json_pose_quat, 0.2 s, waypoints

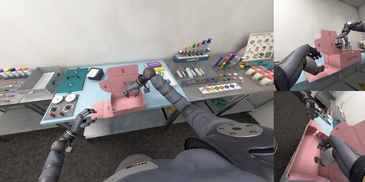R 509 -120 972, 3 0 -100, 32 95 1, 31, tips 15 23 124, 21 70 125, 4 70 126, -13 70 122, -28 72 110. L 465 149 928, 34 -83 -43, -60 16 -78, 31, tips 15 -24 124, 21 -70 126, 4 -70 125, -12 -72 122, -27 -74 109. Base. Head -19 50. Camera 123 -25 1492, 61 -21 -76, -33 -94 0
{"right": {"position": [0.509, -0.120, 0.972], "rotation": [0.016, 0.161, 0.987, 0.003], "gripper": 0.031, "thumb": [0.015, 0.023, 0.124], "index": [0.021, 0.070, 0.125], "middle": [0.004, 0.070, 0.126], "ring": [-0.013, 0.070, 0.122], "little": [-0.028, 0.072, 0.110]}, "left": {"position": [0.465, 0.149, 0.928], "rotation": [0.034, 0.372, -0.760, 0.531], "gripper": 0.031, "thumb": [0.015, -0.024, 0.124], "index": [0.021, -0.070, 0.126], "middle": [0.004, -0.070, 0.125], "ring": [-0.012, -0.072, 0.122], "little": [-0.027, -0.074, 0.109]}, "base": [0.000, 0.000, 0.000], "head": [-0.335, 0.866]}

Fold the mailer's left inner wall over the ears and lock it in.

{"right": {"position": [0.514, -0.111, 0.940], "rotation": [0.003, 0.166, 0.986, 0.001], "thumb": [0.014, 0.024, 0.124], "middle": [0.004, 0.070, 0.125]}, "left": {"position": [0.446, 0.154, 0.914], "rotation": [-0.066, 0.329, -0.764, 0.551], "gripper": 0.034, "thumb": [0.015, -0.022, 0.125], "index": [0.021, -0.071, 0.126], "middle": [0.004, -0.071, 0.125]}, "head": [-0.333, 0.866]}
